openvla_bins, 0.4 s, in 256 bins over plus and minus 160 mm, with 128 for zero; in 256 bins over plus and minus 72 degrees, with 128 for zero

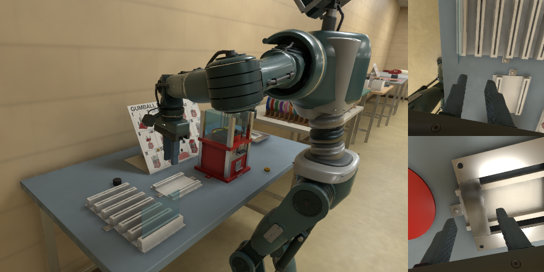R 250 -37 1560, -7 94 33, 64 -22 74, 56. L -96 64 771, -5 94 35, -64 -30 71, 26. Base. Camera 1255, 6 -94 -33

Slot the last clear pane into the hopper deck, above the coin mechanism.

128 128 128 128 128 128 131 104 176 77 129 113 123 61 128 128 128
